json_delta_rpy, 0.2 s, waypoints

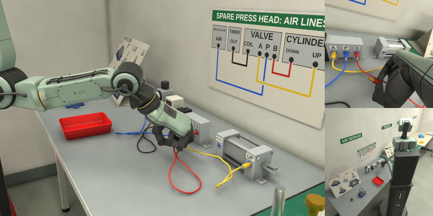R 551 148 42, -9 24 -97, 99 16 -5, 0, tips 22 43 128, 25 66 130, 8 53 76, -13 51 68. Base. Camera 741 -623 455, -26 90 -34, 96 28 0

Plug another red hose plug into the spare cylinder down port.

{"arm": {"position": {"x": 16.2, "y": -6.3, "z": 7.0}, "rotation": {"roll": 2.2, "pitch": 1.2, "yaw": -15.7}, "thumb": {"thumb_x": 3.4, "thumb_y": 18.9, "thumb_z": -10.4}, "index": {"index_x": 4.2, "index_y": -18.5, "index_z": -11.8}, "middle": {"middle_x": 0.0, "middle_y": 1.8, "middle_z": -0.8}, "ring": {"ring_x": 0.0, "ring_y": 0.4, "ring_z": -0.4}}}
